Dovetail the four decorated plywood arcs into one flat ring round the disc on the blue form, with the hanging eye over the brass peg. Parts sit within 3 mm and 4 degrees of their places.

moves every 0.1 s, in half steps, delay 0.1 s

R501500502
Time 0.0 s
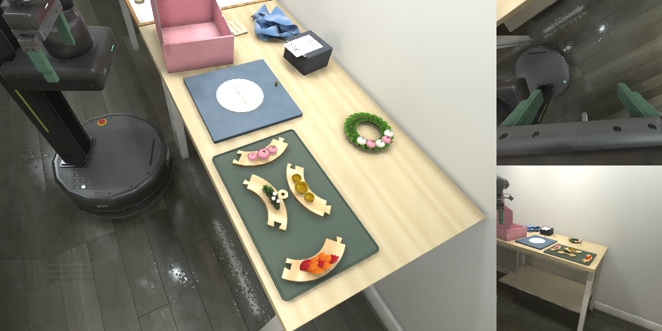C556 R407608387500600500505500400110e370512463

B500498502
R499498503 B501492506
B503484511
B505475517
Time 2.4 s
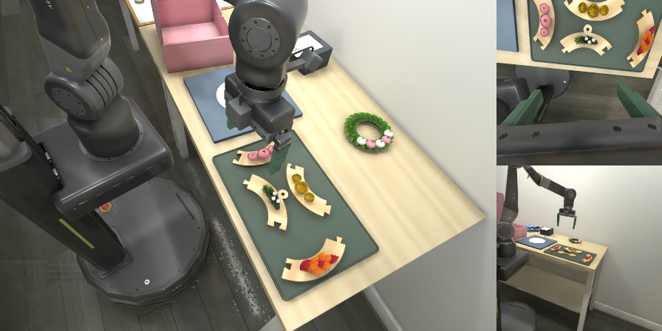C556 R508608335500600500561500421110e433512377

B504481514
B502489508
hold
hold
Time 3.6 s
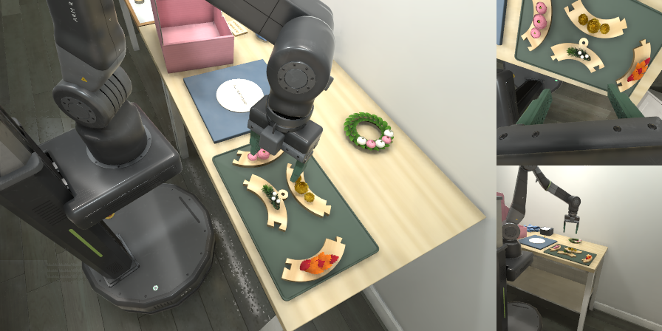C556 R519623333499600500585501447064e450514369

R516568501499438497500
R515570501499438497500
R513568500501438498500
R515568501500440500500
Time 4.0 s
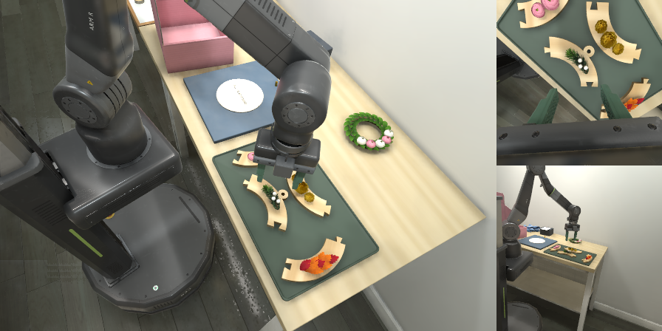C556 R522637333500600500599500486063e459517367

R513572500500448500500
R510572501500460500500
R506556502501478498500
R504536501499492497500
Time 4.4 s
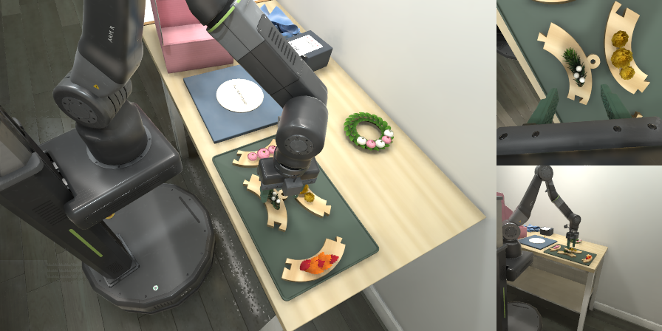C556 R525654333499600501598500522063e473524363

R500516500
hold
hold
hold
hold
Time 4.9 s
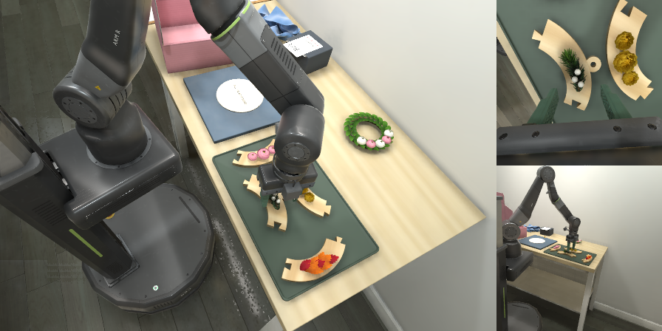C556 R525656333500600500598500522063e475525363

R497498501
hold
R497498501
R497498501
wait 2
R497510501
R497524501
R497534501
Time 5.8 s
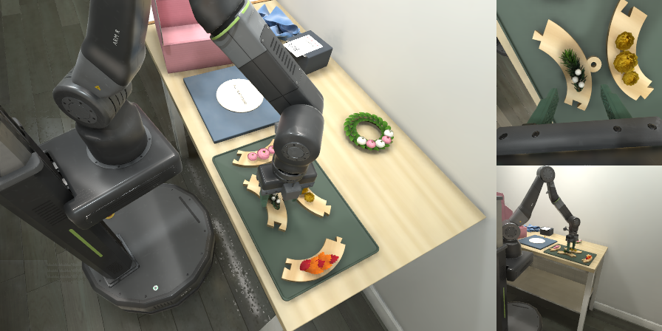C556 R525656333500600500598500522063e475525363

R500536500
R500530500
R497522501
hold
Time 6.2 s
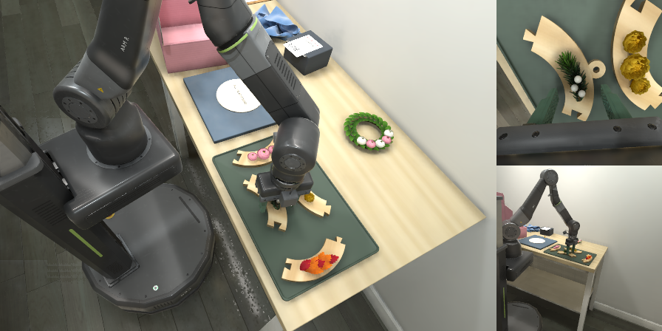C556 R525664333500600500598500522063e481529362

hold
R500498500
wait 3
R497500501
R499502502
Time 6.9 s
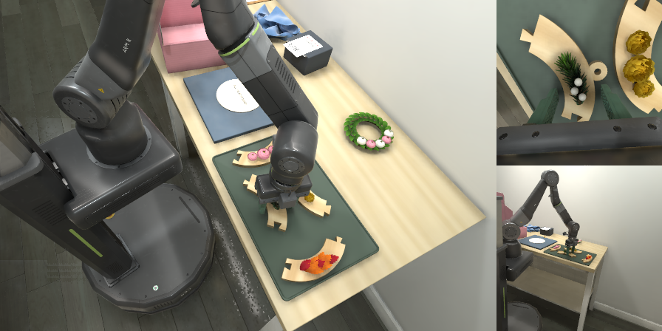C556 R525665333500600500598500522063e482530361

hold
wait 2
R497498501500500500460
R498498499500500500460
R498500499500500500460
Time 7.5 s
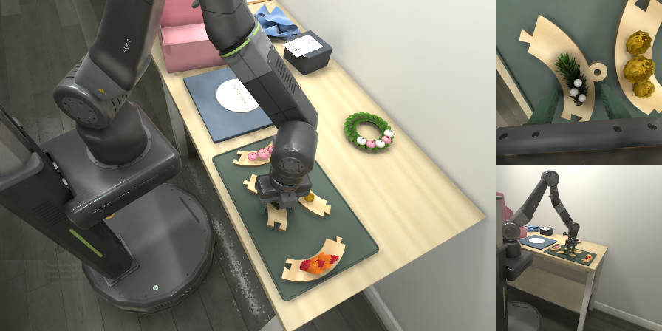C556 R525666333500600500598500522063e482530361

hold
R497498501500500500460
R497498501500500500490
R499488502500500500490
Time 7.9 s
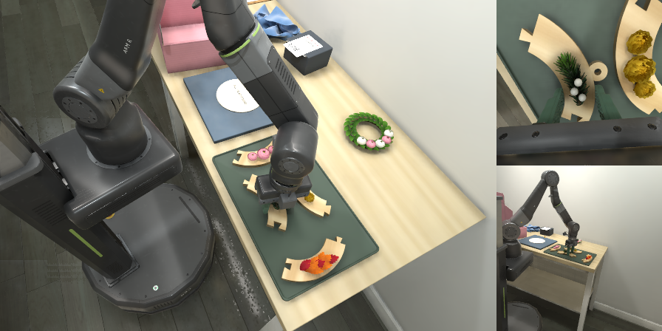C556 R525666333500600500598500522045e482530361

R499468502500500500490
R497438508
R495410522
R492406550
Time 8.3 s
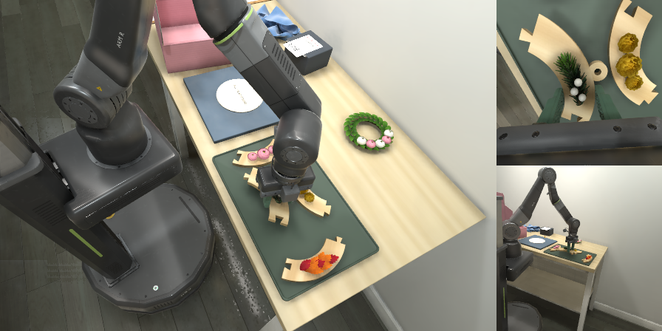C556 R525656334500600500598500522045e477526363

R486422586
R481446614
R480466626502502501500
R480482630
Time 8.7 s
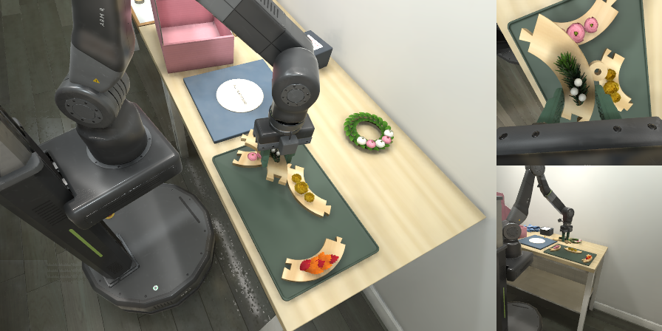C556 R522641354500600499598500522045e461518373

R480494632502502501500
R480498632
R481500633502502501500
R481502633
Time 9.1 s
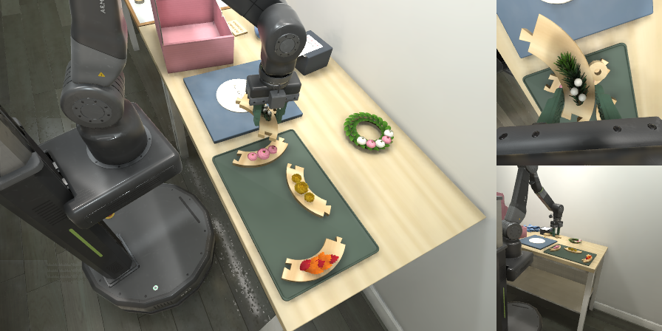C556 R518639382500600499598500521045e453515383

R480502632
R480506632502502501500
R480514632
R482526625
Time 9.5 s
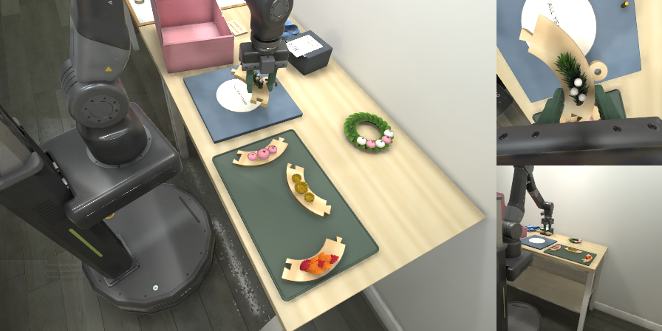C556 R513641415500600499598500519045e452516396

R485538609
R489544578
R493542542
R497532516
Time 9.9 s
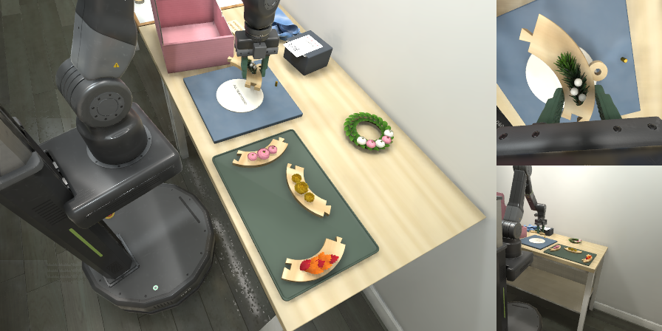C556 R511648432500600499598500519045e455519405

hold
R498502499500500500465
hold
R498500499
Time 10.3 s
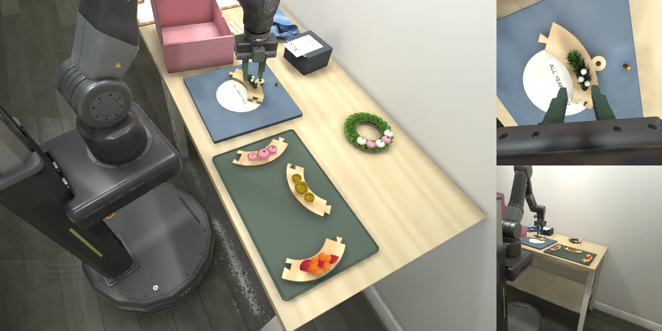C556 R511651433499600500598501519035e458521408

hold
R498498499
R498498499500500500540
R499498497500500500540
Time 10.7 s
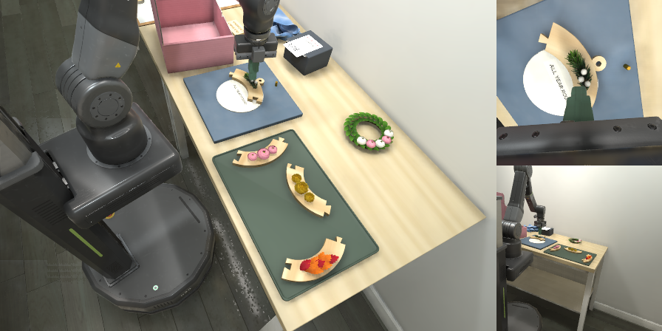C556 R511651433499600500598501519000e458521408

R499500497500500500540
R498498499500500500540
R498498499500500500540
R500498500500500500530
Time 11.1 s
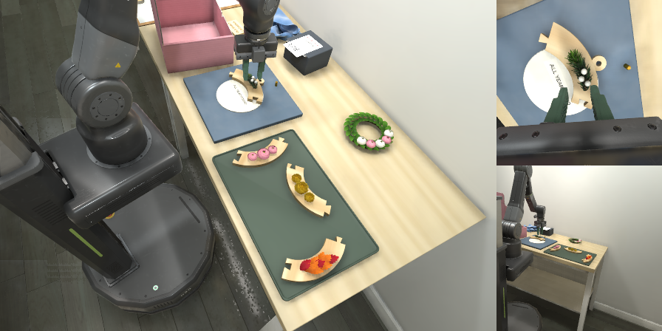C556 R511651433499600500598501519043e458521408

hold
R498500499
hold
R504510499
R511522499501498498500
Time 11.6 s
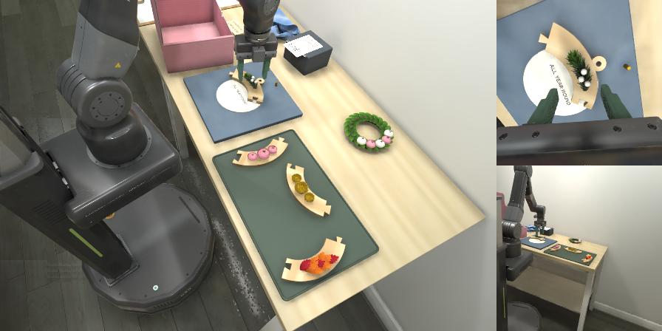C556 R511651433499600500598501519062e458521408

R511534499501494498500
R507540498500492500500
R503538499
R501528498501498498500
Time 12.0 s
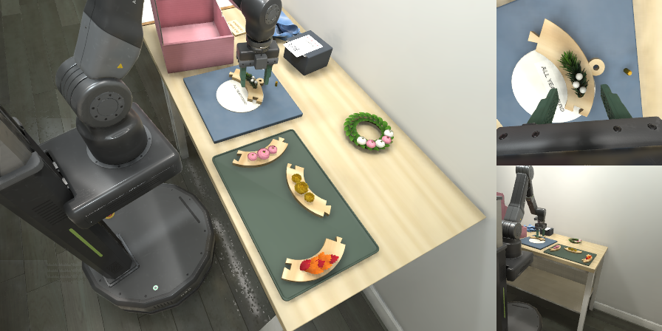C556 R513658433500600500597500523062e463525412

R498516499501498498500
R498504499
hold
hold
